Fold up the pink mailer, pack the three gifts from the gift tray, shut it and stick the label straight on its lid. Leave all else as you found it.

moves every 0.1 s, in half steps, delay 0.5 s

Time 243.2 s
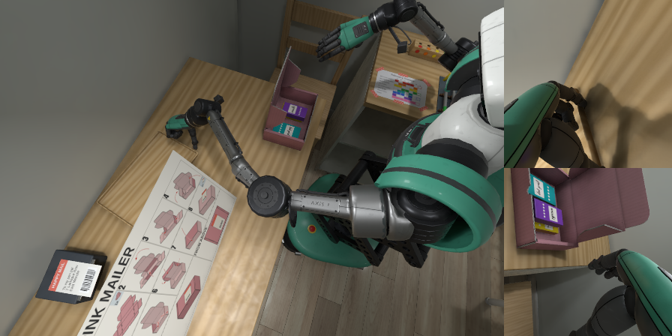C568 R576649418479590539410498457096t515487623i521605624m504607625r487607621l472604603e680643410 L438687349481592465589501455067t516511623i516401625m506457574r490460567l478461560e515632283

L481504477496494501500t500501500
L489502487
hold
hold
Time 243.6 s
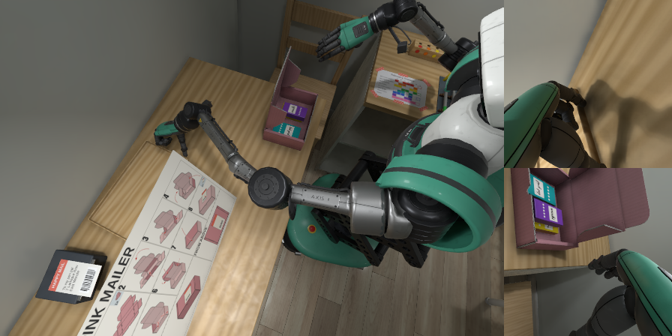C568 R576649418479590539410498457096t515487623i521605624m504607625r487607621l472604603e680643410 L430687341482588457593501463068t515512623i515402625m506457574r490460567l478461560e515630288

hold
hold
hold
hold
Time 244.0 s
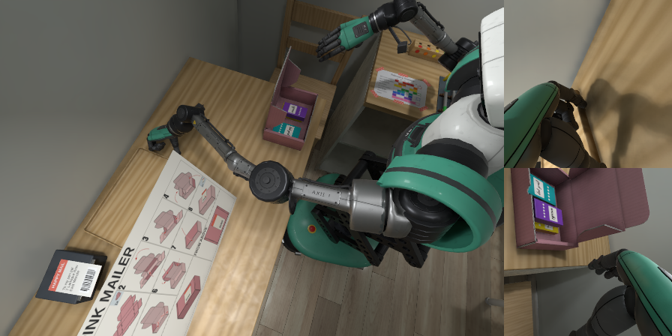C568 R576649418479590539410498457096t515487623i521605624m504607625r487607621l472604603e680643410 L426687336483587454594501466067t515513623i515404626m506457574r490460567l478461560e516629291

Li501502500
Li501502501
hold
hold
Li502502500
Li502501500
Li502500500
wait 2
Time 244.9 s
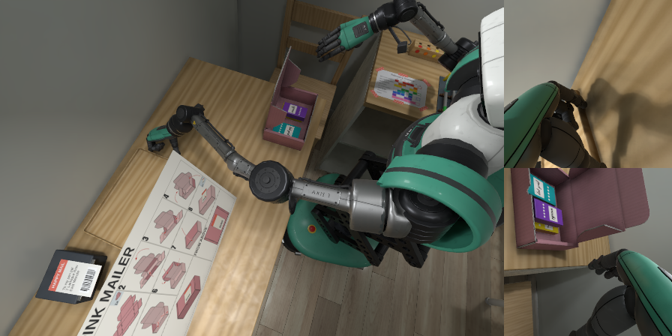C568 R576649418479590539410498457096t515487623i521605624m504607625r487607621l472604603e680643410 L425687336482587453594501467067t515513623i515404626m506457574r490460567l478461560e516629291

hold
hold
hold
Li501500500
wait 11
Li501501500
hold
hold
hold
hold
Li501502501
hold
Li501503501
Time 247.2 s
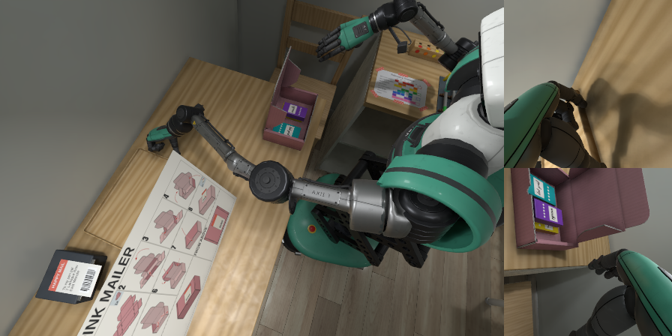C568 R576649418479590539410498457096t515487623i521605624m504607625r487607621l472604603e680643410 L425687336482587453594501467067t515513623i515404626m506457574r490460567l478461560e516629291

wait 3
Li501502500
hold
Li501501500
hold
Li501502501
hold
Li501503501
hold
hold
Li501502500
L505496507
L513478518i501501500
L530464529504506494500
L555458526516512485500i499492499
L579462517526520477500i499490498
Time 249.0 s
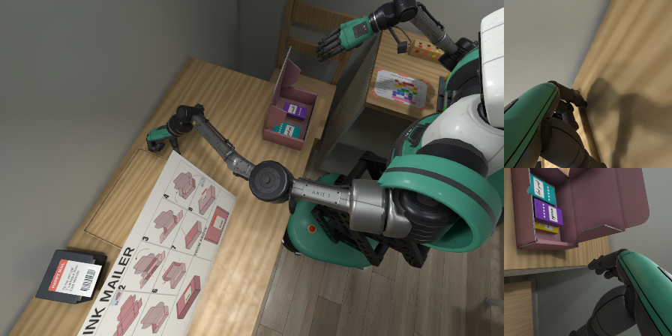C568 R576649418479590539410498457096t515487623i521605624m504607625r487607621l472604603e680643410 L425687336482587453594501467067t515513623i515404626m506457574r490460567l478461560e516629291

L595464509534528470500i499492498
L605466507540532465500e498502387
L610466507541532463500i500498499e506496397
L611468509541532463500
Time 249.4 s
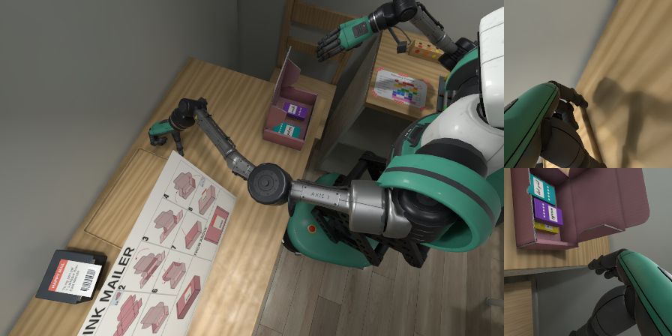C568 R576649418479590539410498457096t515487623i521605624m504607625r487607621l472604603e680643410 L430683340484588456593499464067t515513623i516405626m506457574r490460567l478461560e515628289

L608470508541532463500
L597474508538530464500
L578476507530524472500
L553484505520516480500
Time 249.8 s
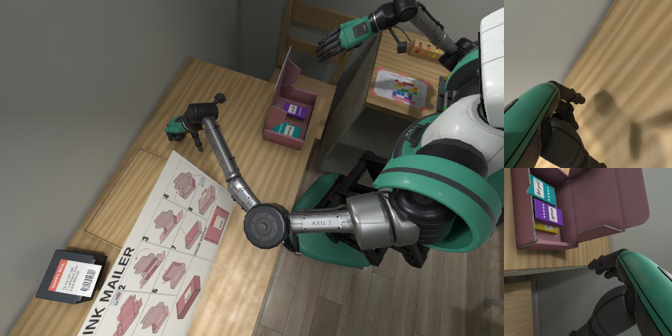C568 R576649418479590539410498457096t515487623i521605624m504607625r487607621l472604603e680643410 L450675343497598482583492445072t515513623i515395624m506457574r490460567l478461560e513630267

L527492503511508489500
hold
hold
hold
